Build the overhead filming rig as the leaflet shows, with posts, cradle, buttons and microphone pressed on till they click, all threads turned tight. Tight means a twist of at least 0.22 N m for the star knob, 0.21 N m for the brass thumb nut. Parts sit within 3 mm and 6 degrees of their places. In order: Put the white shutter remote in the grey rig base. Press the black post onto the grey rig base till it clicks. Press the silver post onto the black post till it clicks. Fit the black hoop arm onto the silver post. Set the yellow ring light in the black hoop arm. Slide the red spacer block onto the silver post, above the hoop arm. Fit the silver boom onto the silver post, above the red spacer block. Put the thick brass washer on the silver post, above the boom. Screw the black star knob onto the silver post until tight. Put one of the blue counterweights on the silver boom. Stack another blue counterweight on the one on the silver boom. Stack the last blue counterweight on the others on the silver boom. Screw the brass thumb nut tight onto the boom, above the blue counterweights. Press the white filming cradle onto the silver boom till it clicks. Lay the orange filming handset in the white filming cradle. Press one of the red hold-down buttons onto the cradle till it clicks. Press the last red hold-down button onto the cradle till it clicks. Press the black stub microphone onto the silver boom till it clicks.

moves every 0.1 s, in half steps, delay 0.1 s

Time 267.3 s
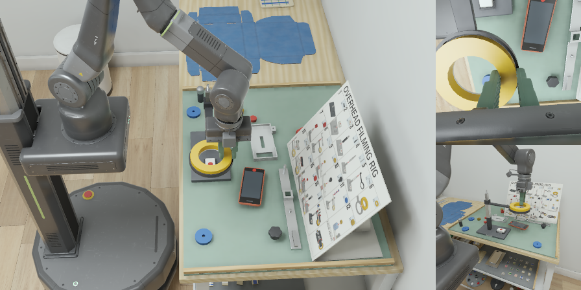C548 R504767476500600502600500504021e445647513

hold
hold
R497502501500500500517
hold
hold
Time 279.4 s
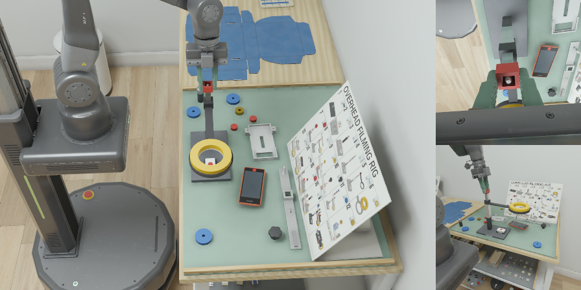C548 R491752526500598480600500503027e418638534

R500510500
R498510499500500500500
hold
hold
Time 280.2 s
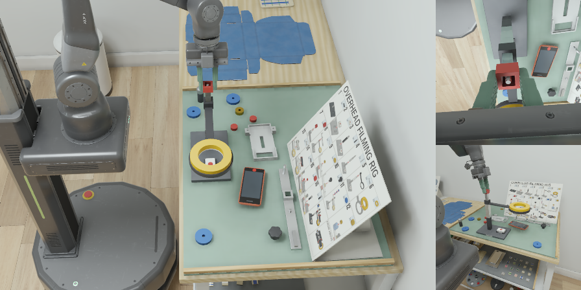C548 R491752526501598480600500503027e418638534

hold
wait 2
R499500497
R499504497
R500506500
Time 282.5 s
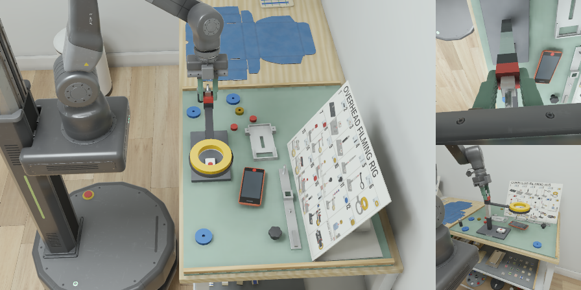C548 R491762526501598480600500503027e425639536

R499500502500500500517
hold
hold
hold
R498498499
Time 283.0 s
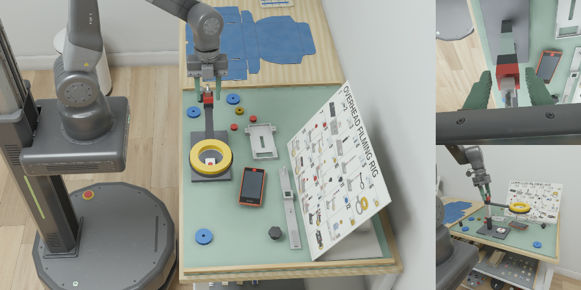C548 R491762526501598480600500503044e425640536

R498488499
R498474499
R498460499
R498448499500500500504
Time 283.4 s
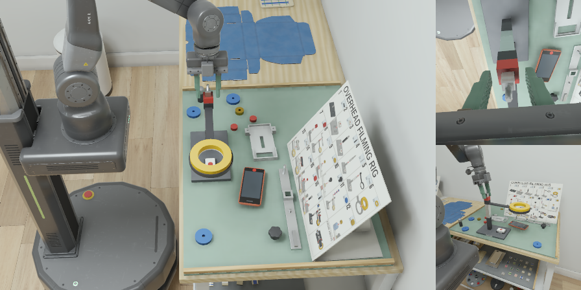C548 R491758526501598480600500503044e423639536

R498444499
R502446497
R520458484500496500500
R537474469502488501500
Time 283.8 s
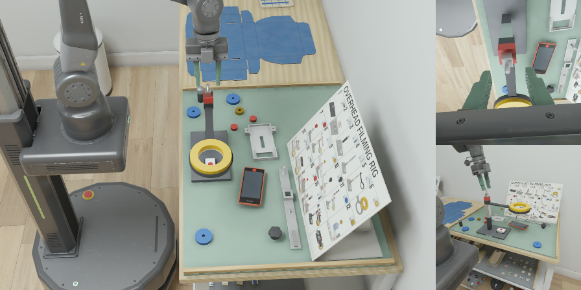C548 R492746525501598480600500503044e415637533

R557500453503476502500
R572520442504462501500
R577532438504452501500
R574538441506446502500
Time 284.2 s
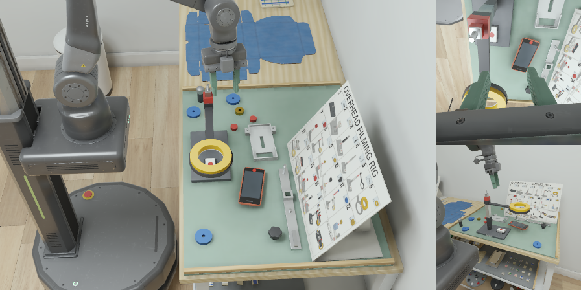C548 R505747514504599484597500525048e424639532

R570546443506442502500
R567552446506442502500
R563558448505442503500
R559562450504442505500
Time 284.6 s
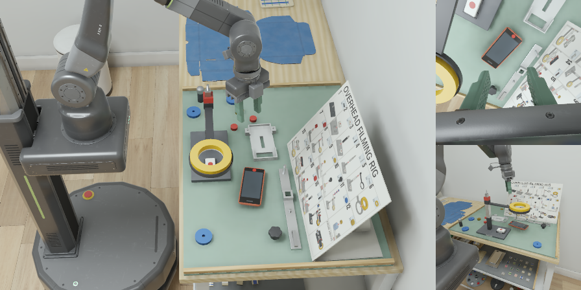C548 R521758502507599491577500564048e442645528

R556566455504442505500
R553570456504442505500
R550572456503442507500
R547574457503444507500
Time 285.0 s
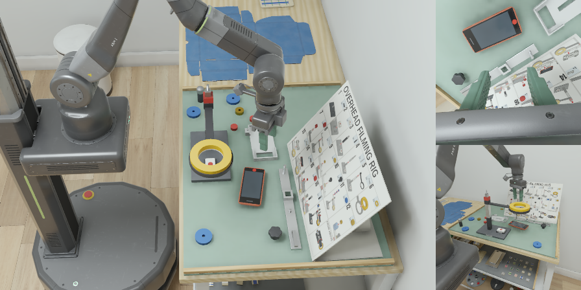C548 R534773491505600497542500591048e461655521

R546576459501446506500
R545576460499450504500
R539572466501464503500
R533566471501478503500
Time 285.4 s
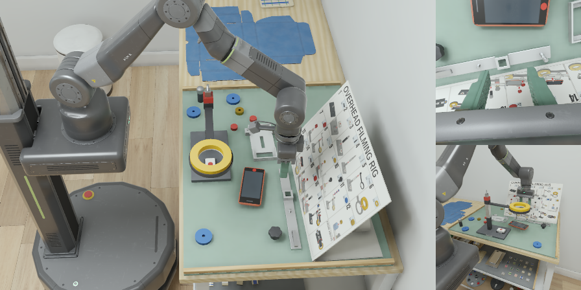C548 R544791482501600500505500600048e478671513

R519550482500488500500
R509530494
R500512500
hold
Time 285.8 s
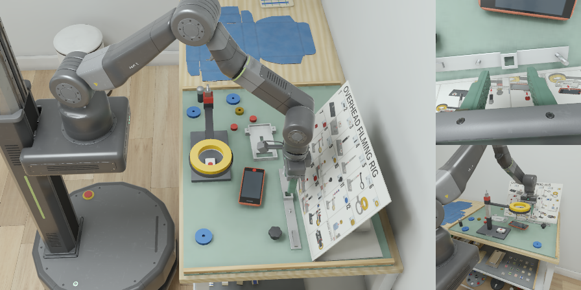C548 R548800478500600500497500600048e485681510

R499498502
hold
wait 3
R496496502
hold
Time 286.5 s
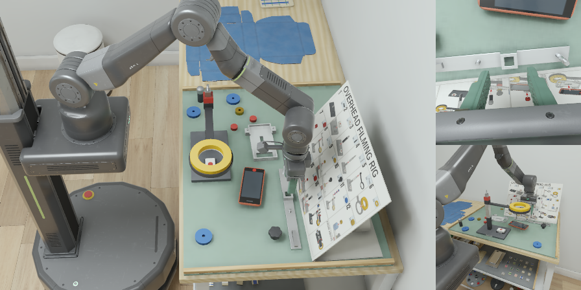C548 R548801478500600500497500600048e485681510

hold
hold
R499508502
R501518503
R501536503500498500500
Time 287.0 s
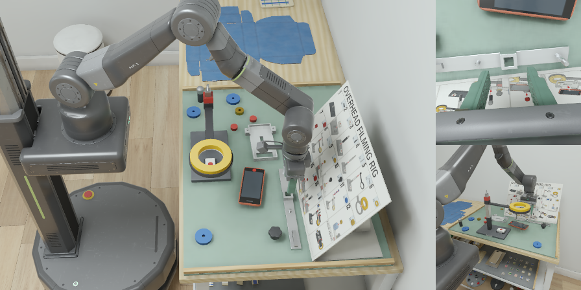C548 R548801478500600500497500600048e486681510

R499546502
R497546501
R497538501
R499530502
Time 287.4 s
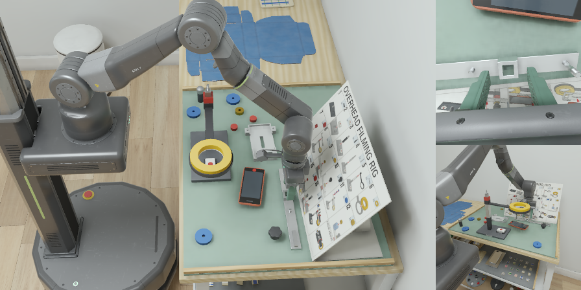C548 R548810479500600500496500600048e489687509

R499520502
R499510502
hold
hold
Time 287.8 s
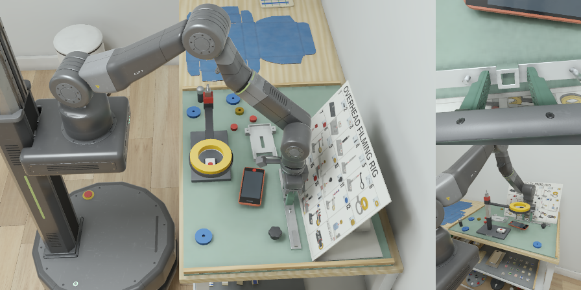C548 R548816479500600500496500600048e491690509

R497498501500500500460
R497498501500500500460
R499498502500500500460
hold
R499498502498500499460
R498498499498500499490
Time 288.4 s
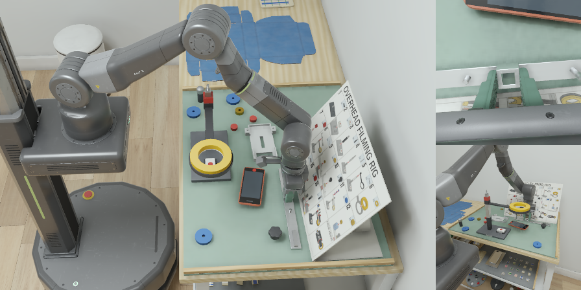C548 R548815479500600500496500600027e491690509

R498498499500500500490
R497498501500500500490
R499498502
hold
hold
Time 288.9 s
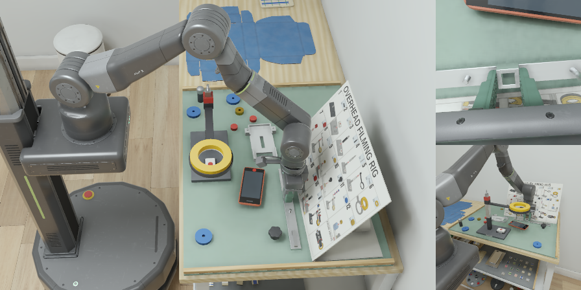C548 R548815479500600500496500600027e491690509

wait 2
R497486501
R496472502
R490450508
R480430516
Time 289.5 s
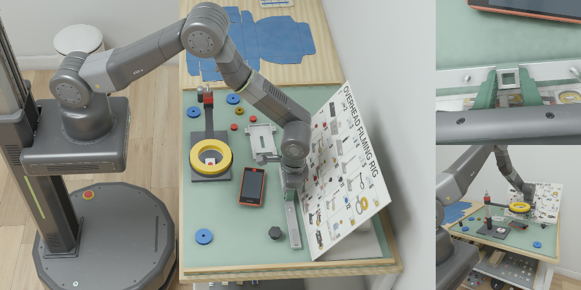C548 R548813479500600500496500600027e490688509

R469418525
R459416533
R454416537
R453416539499500502500
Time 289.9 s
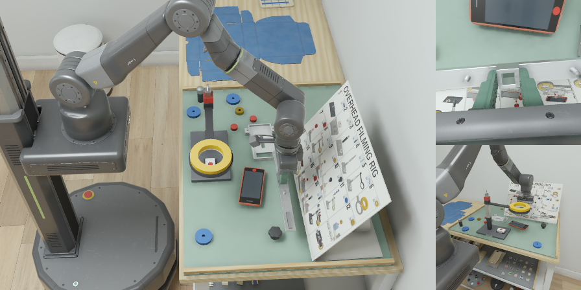C548 R542797484501600500496500600027e481674513

R453418539
R452418538
R450420539
R449422541
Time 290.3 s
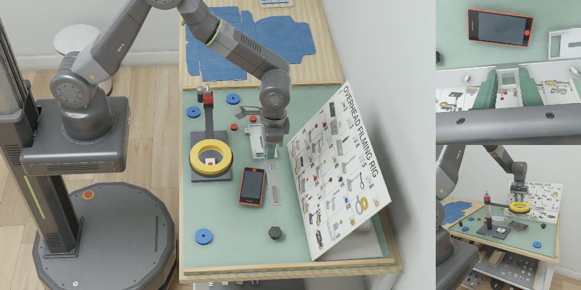C548 R532779492500600500496500600027e467660519

R445424543
R444424545
R444428545
R443432547
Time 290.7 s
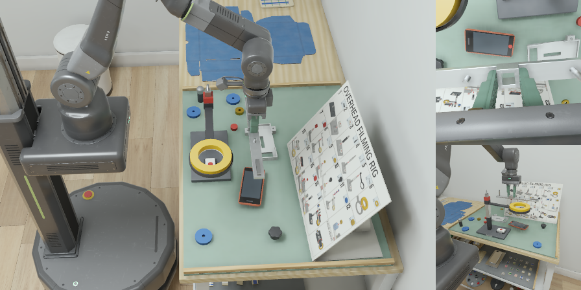C548 R520762502500600500496500600027e449648525

R439434549
R436438551500500500500
R433444554
R433452554
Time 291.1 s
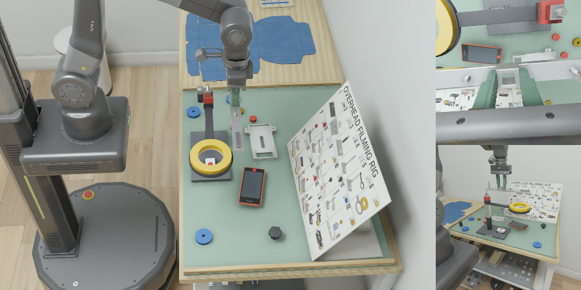C548 R507748512500600500496500600027e430641529

R436462551
R442472545
R459490533
R478504519
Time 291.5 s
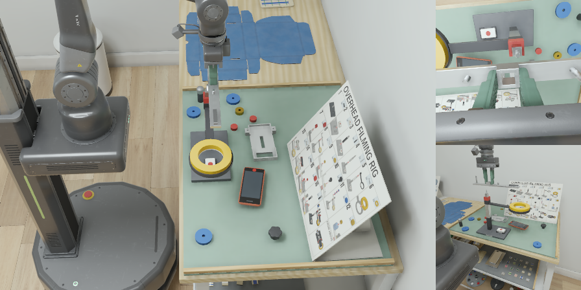C548 R493739524500600500496500600027e412637531

R493506507
hold
hold
hold
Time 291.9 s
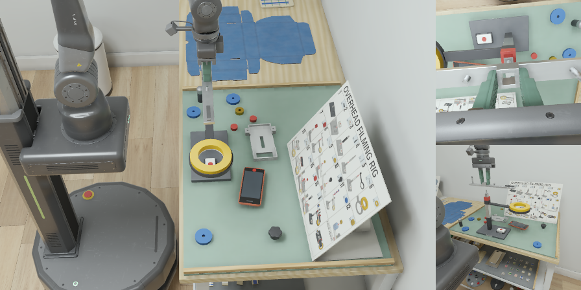C548 R491740526500600500496500600027e410637531

hold
hold
R501500498
hold
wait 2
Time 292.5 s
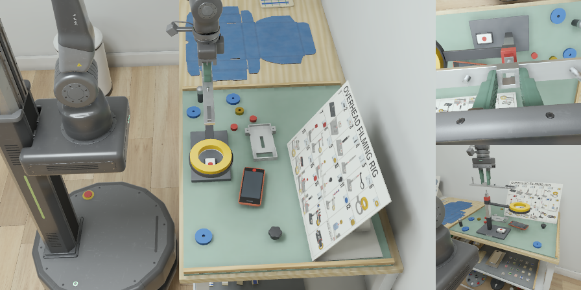C548 R491741526500600500496500600027e410637531

R499508502
R499518502499500502500
R502524501
R502526501
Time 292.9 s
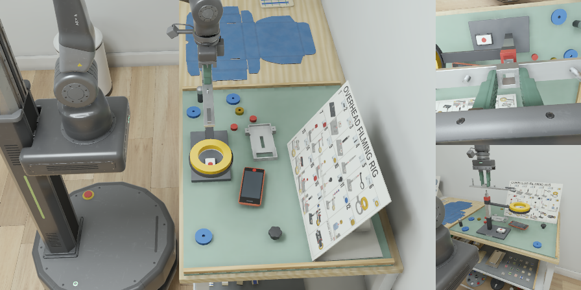C548 R491743526499600500496500600027e412637531

R499526502
R497524501
R498522499
R500518500
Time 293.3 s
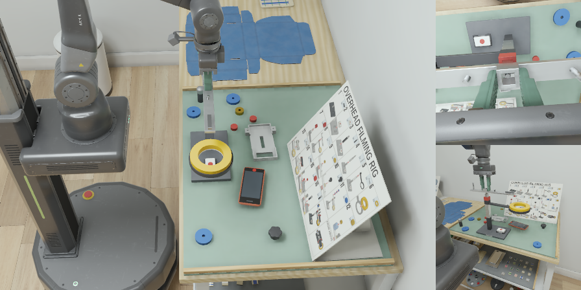C548 R491749526499600500496500600027e416637532

R498514499
R498510499
hold
R500500500
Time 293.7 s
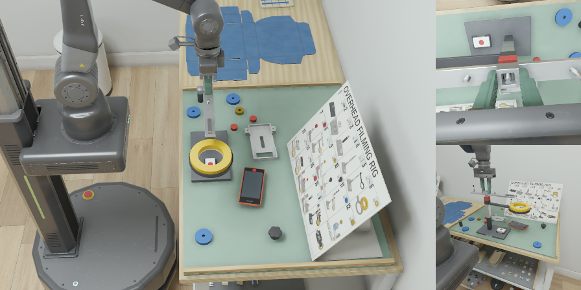C548 R491753526499600500496500600027e418638532

hold
hold
R497506501
R497512501
R500514500
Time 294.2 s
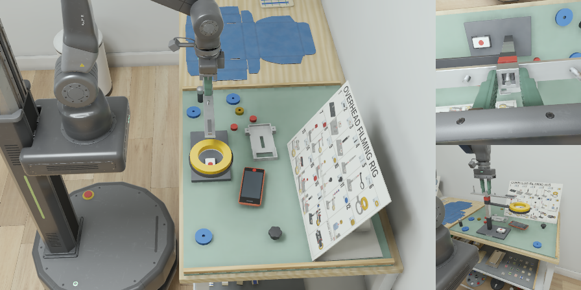C548 R491754526499600500496500600027e419638532

R498512499
R498506499
hold
hold
R498502499
